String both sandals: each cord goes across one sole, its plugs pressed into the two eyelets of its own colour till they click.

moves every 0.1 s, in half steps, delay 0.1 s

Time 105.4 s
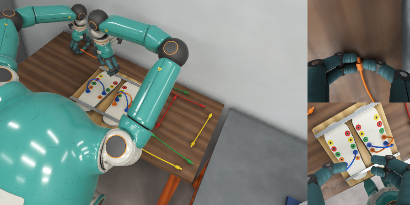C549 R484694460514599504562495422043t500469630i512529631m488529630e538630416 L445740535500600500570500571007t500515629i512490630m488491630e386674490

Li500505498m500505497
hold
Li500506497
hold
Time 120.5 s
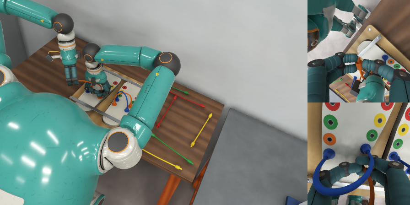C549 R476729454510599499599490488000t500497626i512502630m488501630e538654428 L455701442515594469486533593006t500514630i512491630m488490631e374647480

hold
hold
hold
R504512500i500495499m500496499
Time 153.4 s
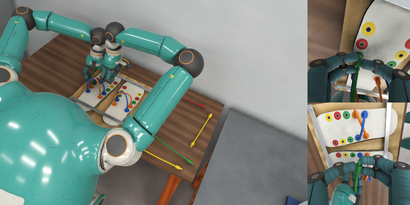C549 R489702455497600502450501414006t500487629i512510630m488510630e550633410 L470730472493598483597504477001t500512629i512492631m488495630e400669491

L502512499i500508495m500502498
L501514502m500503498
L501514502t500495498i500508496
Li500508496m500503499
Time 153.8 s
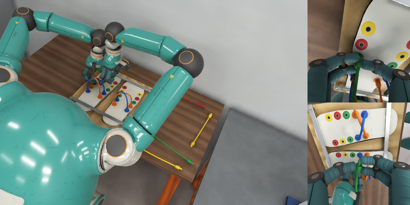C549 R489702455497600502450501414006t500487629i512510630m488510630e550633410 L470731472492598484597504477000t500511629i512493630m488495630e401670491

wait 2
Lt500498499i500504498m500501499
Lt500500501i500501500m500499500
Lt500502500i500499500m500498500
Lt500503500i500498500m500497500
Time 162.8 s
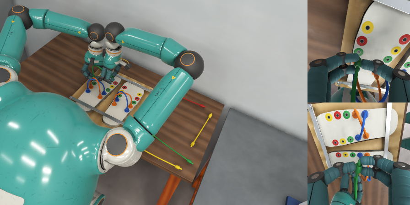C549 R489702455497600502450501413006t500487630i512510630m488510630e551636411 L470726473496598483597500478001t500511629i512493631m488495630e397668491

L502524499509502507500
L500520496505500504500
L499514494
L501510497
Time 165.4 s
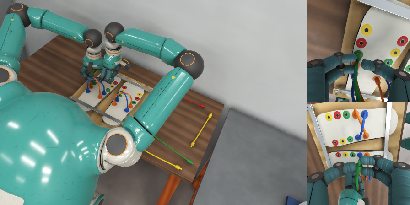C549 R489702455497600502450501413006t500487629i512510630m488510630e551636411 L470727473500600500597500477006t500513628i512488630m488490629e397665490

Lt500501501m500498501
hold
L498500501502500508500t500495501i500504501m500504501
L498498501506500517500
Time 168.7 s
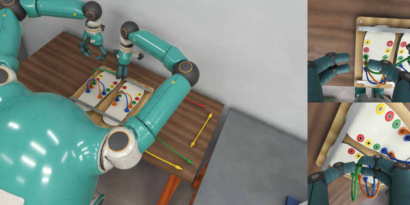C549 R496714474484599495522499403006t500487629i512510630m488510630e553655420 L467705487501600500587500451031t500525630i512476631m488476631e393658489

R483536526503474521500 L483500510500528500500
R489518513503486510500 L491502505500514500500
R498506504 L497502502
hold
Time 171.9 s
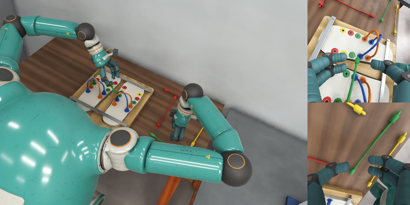C549 R561722402494600499494499400032t500475629i512524630m488524631e578657329 L493712460554578468477477406042t500530630i512471631m488471631e389680491

R564510405499516491500
R555522420500514493500
R542534437499512494500
R524540467
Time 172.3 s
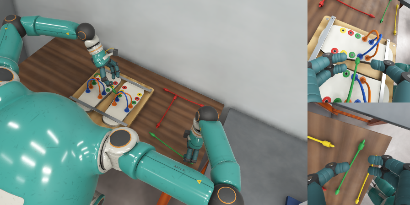C549 R572726385499600500484500401032t500475629i512524630m488524631e570658313 L493712460554578468477477405042t500530630i512471631m488471631e389680491

R508540490
R502526499
hold
hold
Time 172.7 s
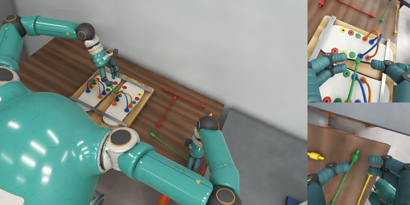C549 R575733383500600500483500402032t500475629i512524630m488524631e568657310 L493712460554578468477477405042t500530630i512471631m488471631e389680491

hold
L501516495504502507500t500494500i500505500m500504500
L503530489508506514500t500493500m500505500
L505538485512508516500i500505500m500505500
L504542488512506516500i500505500m500505500
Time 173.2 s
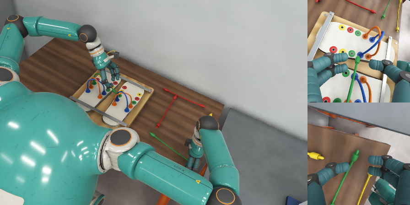C549 R575732383500600500483500402032t500475629i512524630m488524631e568657310 L494716458548583470476479405032t500525630i512475631m488474631e395680491

L504538491508504514500i500505500m500505500
L500532493505502509500t500499500i500505500m500505500
L499524494t500498500i500505500m500505500
L500518496501502502500t500497500i500505500m500505500
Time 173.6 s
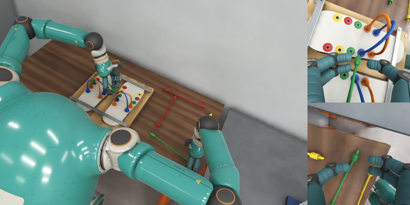C549 R575732383500600500483500402032t500475629i512524630m488524631e568657310 L494724456540588473475482405025t500523630i512481631m488480631e399681491

Lt500496500i500505500m500505500
Lt500496500i500505500m500505500
Lt500496500i500505500m500505500
Lt500496500i500505500m500505500
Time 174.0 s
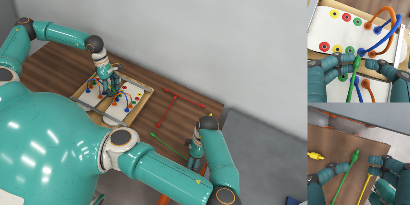C549 R575732383500600500483500402032t500475629i512524630m488524631e568657310 L494726456539588473474482405016t500519630i512486631m488485631e400682491

Lt500496499i500505500m500505500
Lt500495499i500505500m500505500
Lt500495500i500505500m500505500
Lt500500499i500501499m500501499
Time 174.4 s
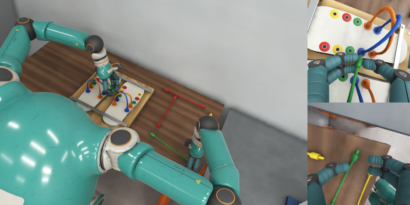C549 R575732383500600500483500402032t500475629i512524630m488524631e568657310 L494726456539588473474482405006t500514630i512491631m488491631e400682491

Lt500498498i500503498m500502498
Lt500495496i500504497m500504497
Lt500495497
Li500504498
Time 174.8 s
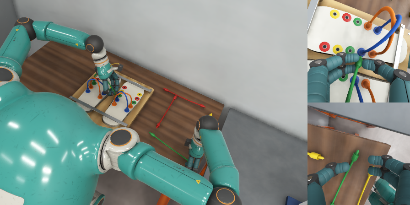C549 R575732383500600500483500402032t500475629i512524630m488524631e568657310 L494726456539588473474482405004t500513629i512493631m488492630e400682491

Lt500495497i500504498m500504498
L499500503499496503500t500495498
L500490516500482516500
L501478529502468531500m500505499e539452500
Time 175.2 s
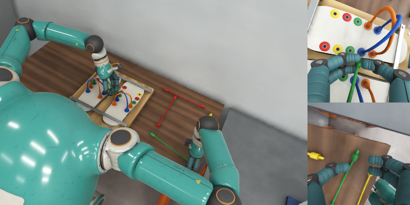C549 R574732383500600500483500402032t500475629i512524630m488524631e568657310 L494726456538588473475482405001t500513629i512495630m488492630e400682491

L503470540505456539500
L502468546508446544500
L498472543511442545500
L493480535515442540500
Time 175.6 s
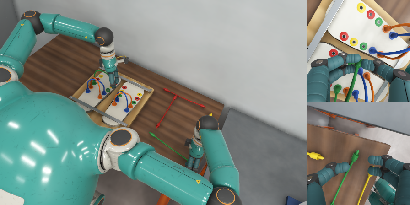C549 R575732383500600500483500402032t500475629i512524630m488524631e568657310 L494720464519597485512483402001t500512629i512495630m488493631e410671491

L478506511517444536500t500494497i500504499
L469530488520450533500
L473540479516466523500i500504498m500505497
L483536480509482511500m500506497
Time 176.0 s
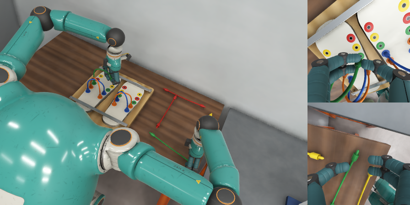C549 R574732383500600500483500402032t500475629i512524630m488524631e568657310 L489721468494600499553503415001t500512630i512496630m488493631e420664488

L491522489
L498508497501498502500
hold
Lt500493496
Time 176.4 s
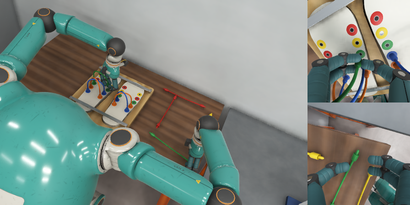C549 R574732383500600500483500402032t500475629i512524630m488524631e568657310 L486726465489599503559509420001t500512630i512496630m488493630e422666488

L500502500498500501500
L502510499493500504500
L502518499489500509500
L501518497492500510500
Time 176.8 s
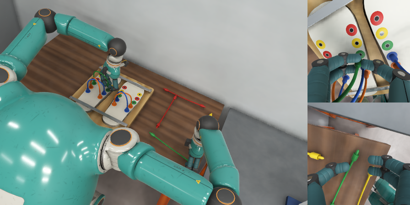C549 R574732383500600500483500402032t500475629i512524630m488524631e568657310 L487727465487599501559509420000t500512630i512496630m488493630e423666488

L498514497
L496512498
L497510499e500500500
L500512500e500498500
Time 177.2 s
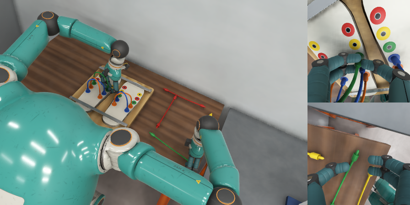C549 R575732383500600500483500402032t500475629i512524630m488524631e568657310 L486730464483598497559508420000t500512630i512496630m488493630e425669488

L502514499t500493496i500504498m500506497
L500512500
hold
hold
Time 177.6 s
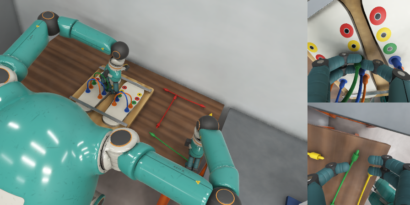C549 R574732383500600500483500402032t500475629i512524630m488524631e568657310 L487731464483599497559508420000t500511629i512497628m488493630e425668487

Lt500495497i500502499m500505498
Lt500498499i500497501m500500499
Lt500502501i500491502m500495501
Lt500503501i500490502m500494501
Lt500504501i500490502m500495501
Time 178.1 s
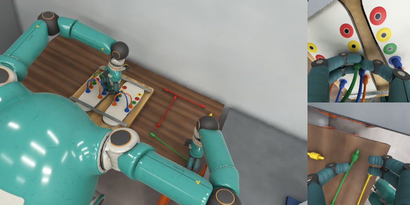C549 R574732383500600500483500402032t500475629i512524630m488524631e568657310 L487732464483599497559508420001t500511628i512495628m488491629e425669487

Li500491503m500496501
Li500496501
Li500500501m500499500
L502496499501500497500t500501501i500502500m500501500
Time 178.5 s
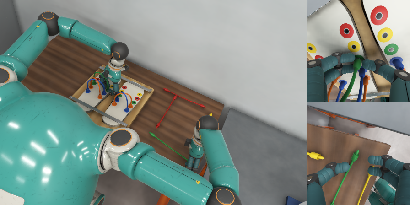C549 R574732383500600500483500402032t500475629i512524630m488524631e568657310 L486732464483598497559508420012t500515629i512485631m488486631e425669487

L502490499501500495500
L500480500502500485500
L499470503505500474500
L499474503503500475500t500499500
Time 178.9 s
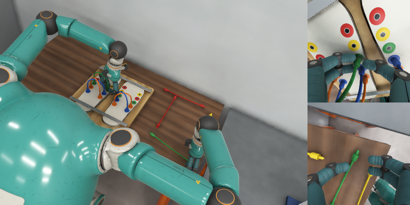C549 R575732383500600500483500402032t500475629i512524630m488524631e568657310 L487730464489599498560505420012t500516630i512487631m488487631e422668488

L500488500t500499499
L500498500501500497500
hold
hold
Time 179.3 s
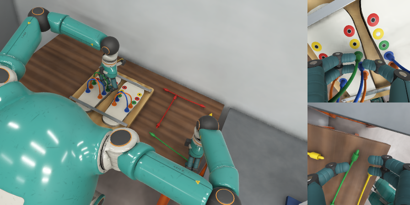C549 R575732383500600500483500402032t500475629i512524630m488524631e568657310 L487727465500600500560500420011t500515630i512487631m488487631e416666489

R509516504500504500500t500506500i500495500m500495500 L498500501509500507500t500495500i500505500m500505500
R519532508500506500500 L496500500517500513500
R516534507i500495500m500495500 L500498500513500511500i500505500m500505500
R504526502i500495500m500495500 L500498500t500496500i500505500m500505500
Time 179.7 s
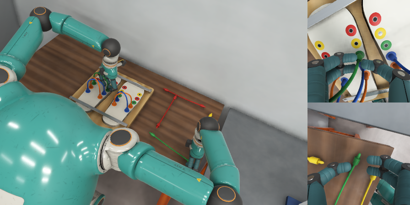C549 R576736384500600500480500402025t500479629i512521631m488521631e569657312 L486727465495600507560508420004t500511629i512490631m488490631e420665488

R498514501t500502500i500495500m500495500 L498500501i500505500m500505500
Rt500502500i500495500m500495500 Lt500496500i500505500m500505500
Rt500503500i500495500m500495500 L500508500t500496500i500506500m500505500
Rt500504500i500495500m500495500 L502516499t500496500m500505500
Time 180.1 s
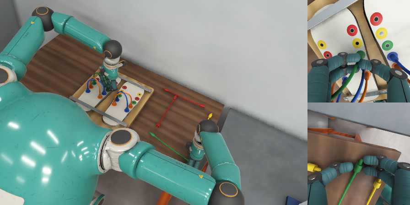C549 R577739384500600500480500402017t500482630i512515631m488515631e570657314 L486727465494599509559511420000t500507630i512495631m488495631e421664488

Rt500504500i500495500m500495500 L502522496t500496500
Rt500504500i500495500m500495500 L504530495t500497501
Rt500499500i500501500m500495500 L504538495i500503499
Rt500501499i500499499m500499499 L502538499
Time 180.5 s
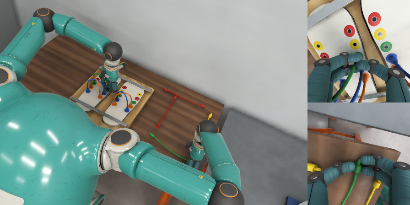C549 R577739384500600500480500402008t500485630i512511631m488510631e570657314 L487729464494599509560511420000t500504628i512497632m488497632e422666488

Rt500504497i500497498m500498498 L498536501
Rt500507496i500495497m500497497
Rt500505497i500496498m500497498 Lt500505503i500501500m500501500
Rt500504498 Lt500502502i500502499m500502499
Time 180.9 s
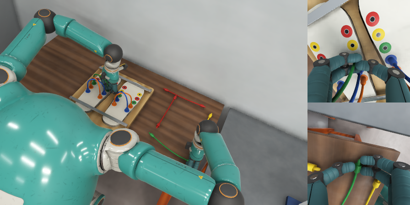C549 R577739384500600500480500402007t500486629i512510630m488509630e570657314 L488730463494599510560511420000t500503626i512497630m488497630e423666488

Rm500496498 Lt500500501i500504498m500504498
Ri500496498 Lt500498501i500505499m500505499
R504500502 Lt500498502
Rt500504498
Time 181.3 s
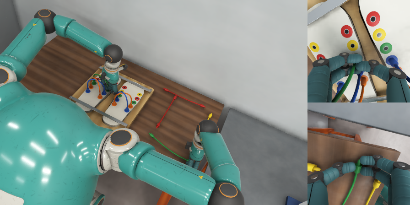C549 R577739384500600500480500402006t500486629i512510630m488509630e570657314 L488730464494599509560511420000t500503624i512498628m488498628e423667488

R502500503
Rt500505498i500495498 Li500504500
Rm500495497
hold
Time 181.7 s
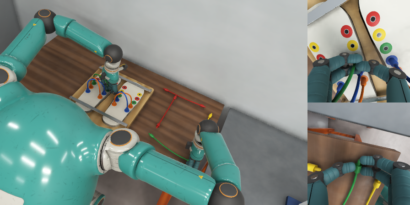C549 R577739384500600500480500402006t500486629i512510630m488509630e570657314 L488730464494599509560511420000t500503624i512498628m488498628e423667488

R502486503 L498522501t500501503i500501501m500502501
R500460504e493506485 L498508501t500511505i500490503m500490503
R495430508e492508484 L498496504493500497500t500521506i500482503m500482503
R487406513m500494497e496504489 L494486506485500490500t500523505i500477503m500477503
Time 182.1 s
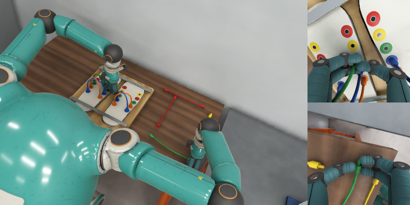C549 R577735384500600500480500402006t500486629i512510630m488509630e570658313 L487730464494599509559511420000t500504624i512498628m488498628e423667488

R481392519500502500500t500506498e504502502 L494480506484500489500t500523503i500480501m500478501
R478388525e515500521 L497484502491500493500t500514501m500487500
R477390532499502498500e525496538 L512488509t500505501
R474392539497504499500 L532486523t500499500
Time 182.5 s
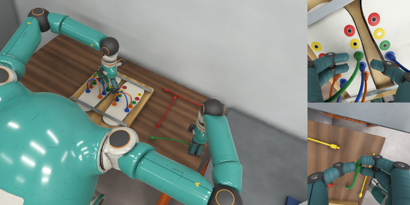C549 R573712388500600500479500402006t500487629i512510630m488509630e570658313 L487727465500600500560500420041t500532630i512473631m488473631e416667489

R469394545496506498500 L545468531
R467396550496506498500 L546438533t500498499
R471412545498506497500 L534428526502498499500
R477444535 L516446511500494500500
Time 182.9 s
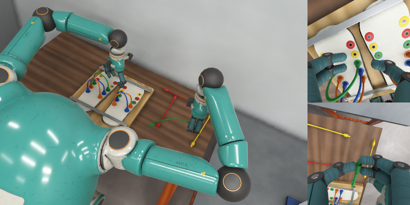C549 R567689396502600499476499403005t500487629i512510630m488509630e578655328 L495719471500600500560500420043t500531630i512471631m488471631e422664488

R482464527499502498500 L505460504500492500500
R482470525497504499500 L503464501503492501500
R482470525e503482540 L503466501503492501500
R481470530499504498500e499472540 L503468501501488502500
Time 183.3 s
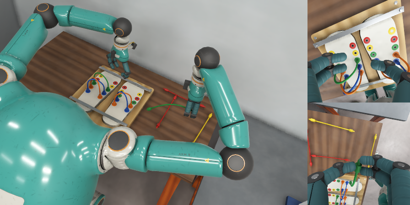C549 R562678403503600497473498404005t500487629i512510631m488509630e581652340 L497709472500600500564501423042t500530630i512471631m488471631e424659486

R462468553500506496500e496460568 L504476502501466502500
R441470580497508495500e492452598 L505486504504444502500
R430482593497510495500e482452614 L505498504507432503500e512480488
R428496594497510495500e473456610 L505504504507430503500
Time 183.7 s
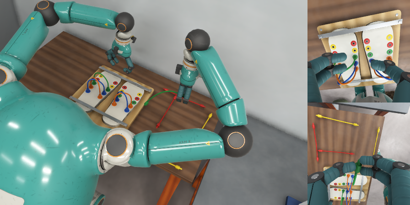C549 R553672414505600496469497405005t500487629i512510631m488509630e580644355 L498703472498600502581503441042t500530630i512471631m488471631e426655484

R428508590497510495500e465462605 L504502502508432502500
R432518585499510494500e463472597 L505504501510432501500
R443528572500508496500e467486581 L505504501510432501500
R457536556501506497500e474496562 L507504503510434501500
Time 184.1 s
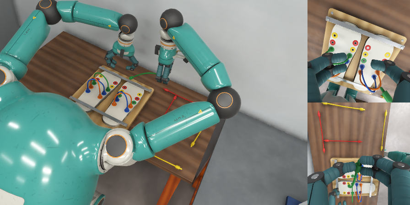C549 R538673434509599492461496408005t500487629i512510631m488509630e572636379 L499704473494600505599507490042t500530630i512471631m488471631e429651482

R472532538 L505504501509440499500
R481524523500502500500 L503504501506450499500
R490512511 L503502501506460499500
R498504504 L503502501504470500500
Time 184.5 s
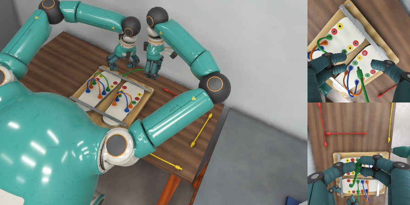C549 R530679443510599491458496409005t500487629i512510631m488509630e568635389 L500705474491599508594506534042t500530630i512471631m488471631e431649480

L501500502503484501500
hold
L500500500
hold
